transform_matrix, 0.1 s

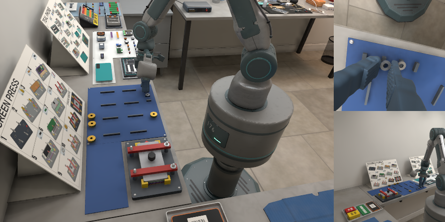R 359 -271 25, 6 16 -99, 33 93 17, 17. Base. Camera 754 540 657, -41 -65 -64, -87 49 6
matrix: -0.943 0.328 0.062 0.359 0.334 0.929 0.158 -0.271 -0.005 0.170 -0.985 0.025; gripper: 0.017
base: 0.000 0.000 0.000

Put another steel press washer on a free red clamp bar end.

matrix: -0.943 0.329 0.061 0.362 0.334 0.929 0.159 -0.268 -0.004 0.170 -0.985 0.069; gripper: 0.014
